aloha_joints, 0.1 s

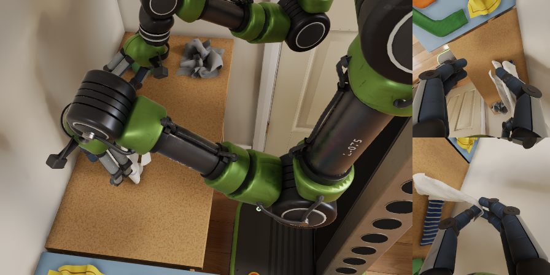R joints -27 3 121 1 -112 -13, 510 21 1078, 62 48 -62, 46 42 79, 0, tips 0 -7 145, 12 4 148, -12 1 147. L joints 1 1 127 19 -92 156, 479 190 1068, 0 1 -100, 86 -50 0, 51, tips 0 35 146, 12 -33 147, -12 -33 147. Torso joints 744. Base. Camera 223 535 1697, 10 -56 -82, -99 -14 -3
[0.009, 0.013, 2.221, 0.330, -1.606, 2.722, 0.40, 0.000, 0.035, 0.146, 0.012, -0.033, 0.147, -0.012, -0.033, 0.147, -0.468, 0.045, 2.114, 0.010, -1.947, -0.224, 0.00, 0.000, -0.007, 0.145, 0.012, 0.004, 0.148, -0.012, 0.001, 0.147, 0.744, 0.000, 0.000, 0.000]

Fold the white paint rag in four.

[0.009, 0.013, 2.220, 0.330, -1.606, 2.722, 0.40, 0.000, 0.035, 0.146, 0.012, -0.033, 0.146, -0.012, -0.034, 0.146, -0.468, 0.045, 2.114, 0.010, -1.947, -0.224, 0.00, 0.000, 0.014, 0.133, 0.012, -0.017, 0.137, -0.012, -0.016, 0.137, 0.744, 0.000, 0.000, 0.000]
